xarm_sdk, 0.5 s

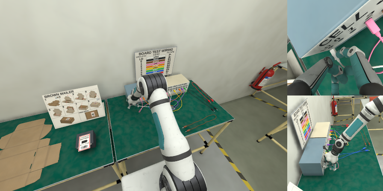R 778 23 937, 53 7 -85, -85 7 -52, 39, tips 0 28 100, 11 1 142, 16 22 109, -16 22 108, -11 1 143. Base. Camera 21 160 1731, 69 -24 -68, -32 -95 0
arm.set_servo_cartesian([778.2, 22.7, 937.1, -148.3, 5.7, -91.1])
arm.set_gripper_position(210)
arm.move_thumb(0.0, 27.9, 100.0)
arm.move_index(11.4, 0.8, 141.8)
arm.move_middle(16.1, 22.2, 108.6)
arm.move_ring(-16.0, 22.1, 108.2)
arm.move_little(-11.3, 1.2, 142.8)
base.move(0.0, 0.0, 0.0)

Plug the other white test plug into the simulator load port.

arm.set_servo_cartesian([777.8, 22.8, 936.6, -148.2, 5.7, -91.1])
arm.set_gripper_position(212)
arm.move_thumb(0.0, 28.5, 99.8)
arm.move_index(-1.0, -0.7, 135.1)
arm.move_middle(15.7, 22.2, 109.0)
arm.move_ring(-15.6, 22.2, 107.8)
arm.move_little(1.3, -0.6, 136.2)
base.move(0.1, -0.1, 0.0)
